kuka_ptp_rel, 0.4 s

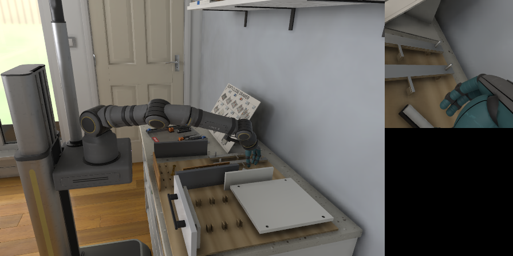R joints 34 72 40 43 -8 48 -54, 669 -116 67, 0 1 -100, 85 53 0, 26, tips 12 20 104, 20 58 105, 5 59 105. Torso joints 495. Base. Camera 195 -1040 627, 21 90 -37, 98 -22 2

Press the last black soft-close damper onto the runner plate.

PTP_REL {A1 -0.05, A2 1.28, A3 0.01, A4 0.68, A5 -0.06, A6 -1.49, A7 -0.93}
GRIP(25.9)
